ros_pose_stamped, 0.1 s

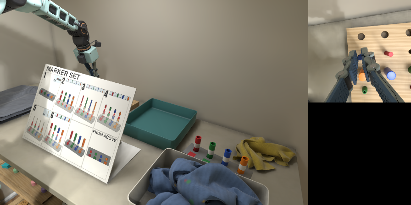R 740 265 121, 35 4 -94, 12 -99 0, 10. Base. Camera -10 -490 494, 80 41 -44, 49 -87 6
pose: {position: {x: 0.7403, y: 0.2651, z: 0.1208}, orientation: {x: -0.982, y: -0.058, z: -0.177, w: 0.010}}
gripper: {position: 0.0099}
base: {forward: 0.0000, left: 0.0000, turn_left: 0.000}

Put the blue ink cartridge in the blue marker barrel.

pose: {position: {x: 0.7358, y: 0.2484, z: 0.1605}, orientation: {x: -0.983, y: -0.049, z: -0.177, w: 0.008}}
gripper: {position: 0.0071}
base: {forward: 0.0000, left: -0.0001, turn_left: 0.000}
